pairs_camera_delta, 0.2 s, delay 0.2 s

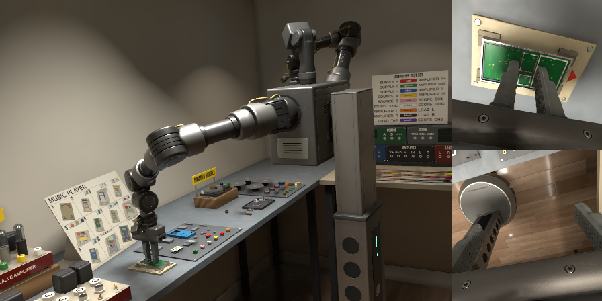R 356 -217 2244, 9 98 16, 55 -19 82, 110. L -251 370 1573, 9 98 16, -85 -1 52, 21. Base. Camera 623, -9 -98 -16

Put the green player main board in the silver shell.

R: position x=+0 y=+0 z=+0 | L: position x=+0 y=+0 z=+0 grip=+15 | base forward=+0 left=+0 turn_left=+0.0
